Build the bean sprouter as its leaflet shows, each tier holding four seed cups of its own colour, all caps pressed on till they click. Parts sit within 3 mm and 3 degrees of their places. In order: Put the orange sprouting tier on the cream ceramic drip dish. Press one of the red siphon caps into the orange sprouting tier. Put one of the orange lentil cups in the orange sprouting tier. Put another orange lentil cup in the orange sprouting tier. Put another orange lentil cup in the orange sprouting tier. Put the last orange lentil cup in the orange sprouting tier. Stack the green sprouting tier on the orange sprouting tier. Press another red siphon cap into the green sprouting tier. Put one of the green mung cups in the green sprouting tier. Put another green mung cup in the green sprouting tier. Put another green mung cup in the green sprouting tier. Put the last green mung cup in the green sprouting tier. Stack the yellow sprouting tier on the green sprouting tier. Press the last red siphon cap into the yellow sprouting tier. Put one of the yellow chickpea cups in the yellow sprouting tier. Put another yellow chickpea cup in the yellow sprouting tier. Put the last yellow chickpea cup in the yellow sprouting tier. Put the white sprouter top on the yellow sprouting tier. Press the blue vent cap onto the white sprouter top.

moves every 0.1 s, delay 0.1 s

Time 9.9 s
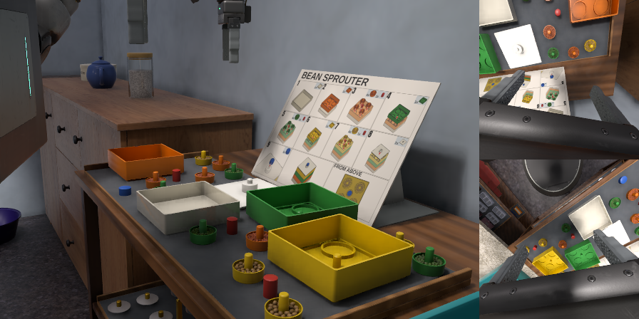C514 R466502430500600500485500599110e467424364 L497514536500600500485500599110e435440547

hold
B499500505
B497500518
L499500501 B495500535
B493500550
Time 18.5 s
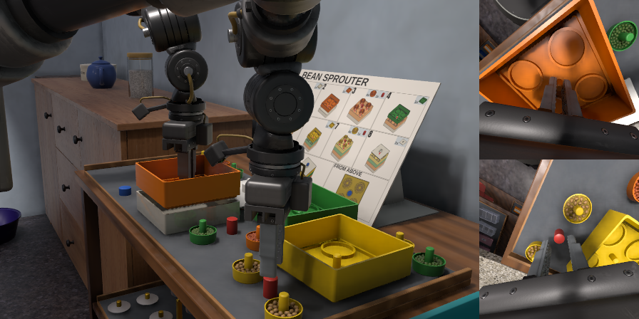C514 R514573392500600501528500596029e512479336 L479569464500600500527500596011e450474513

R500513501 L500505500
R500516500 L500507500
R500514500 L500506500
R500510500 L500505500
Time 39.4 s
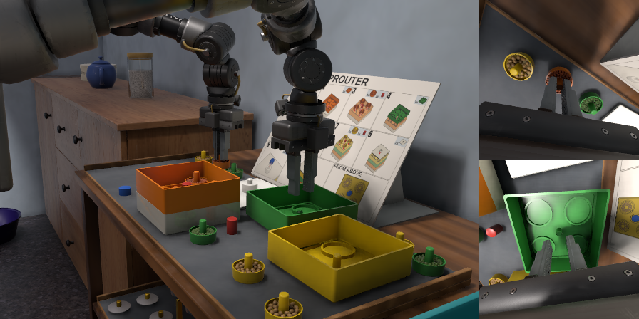C514 R531568457500600500581500559025e513477402 L492574549500600500578500438010e433483547

L492473476500505500500
L488474463500507500500
L485479455500508501500
L484482450500509501500
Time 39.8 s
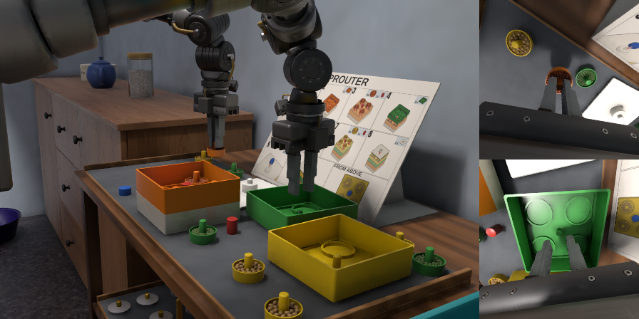C514 R531568457500600500581500559025e513477402 L487564536501600501573500431010e429474547

L483482449499510501500
L483482450499509501500e500482490
L483482449499509500500e502481487
L484482449500509500500
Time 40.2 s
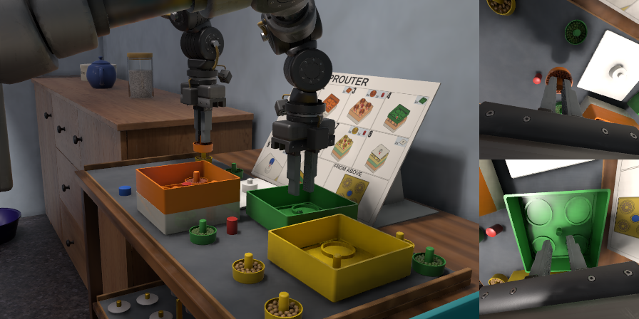C514 R531568457500600500581500559025e513477402 L480555513501600500562500421010e429467544

L484482449500510501500
R500501500 L484484450499510501500
L483485449499510500500
L483490448499509500500
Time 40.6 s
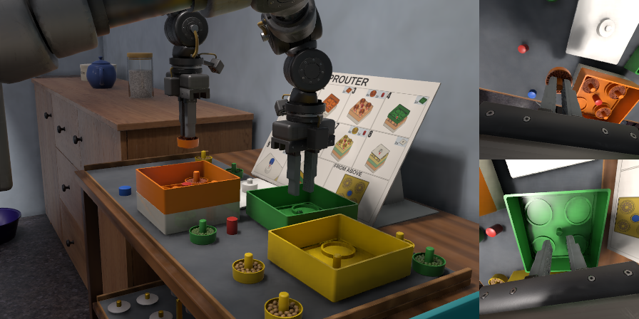C514 R531568457500600500581500559025e513477402 L473549492501600500550500413010e432461536

L483496447500509501500
L484501448500509501500
L485507452500509500500
L488522465499507500500e517511478
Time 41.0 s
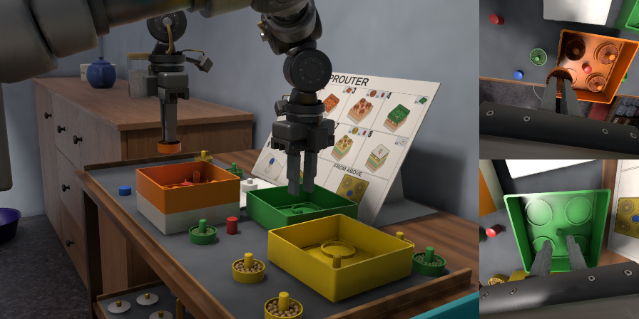C514 R531568457500600500581500559025e513477402 L468549473500600501540501408010e439460524

L492536480499504500500e518522484
L497535492
L500526498
L500513500
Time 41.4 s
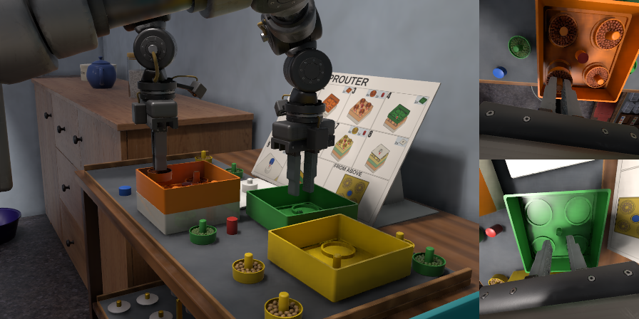C514 R531568457500600500581500559025e513477402 L466563468500600500537500407010e445468520

L499504500
hold
hold
R500500500
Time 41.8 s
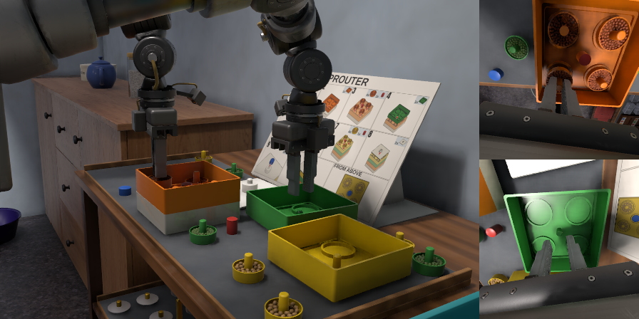C514 R531568457500600500581500559025e513477402 L466564468500600500537500407010e445469520

R500506500 L500502500
R500517500 L500505500
R500525500 L500508500
R500527500 L500509500
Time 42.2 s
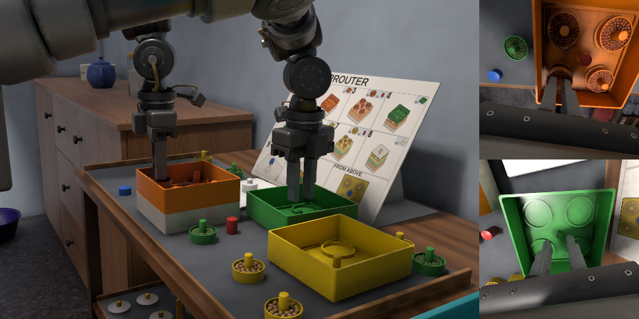C514 R531574457500600500581500559025e514481402 L466565468500600500537500407010e446470520

R500522500 L500507500
R500515500 L500504500
R499507500
hold
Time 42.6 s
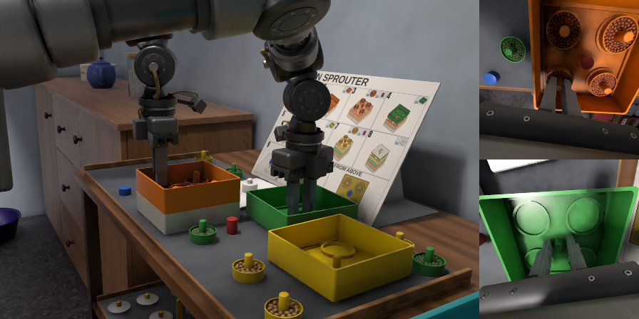C514 R531581457500600500581500559025e515485403 L466567468500600500537500407010e447472520

R500500500
hold
R500500500500500500475
hold
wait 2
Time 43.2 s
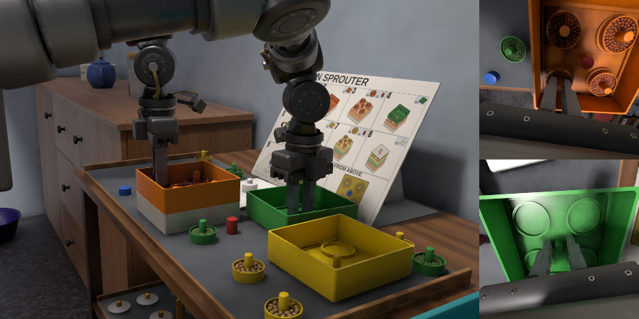C514 R531581457500600500581500559013e515486403 L466567468500600500537500407010e447472520

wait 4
L499500500500500500515
hold
hold
hold
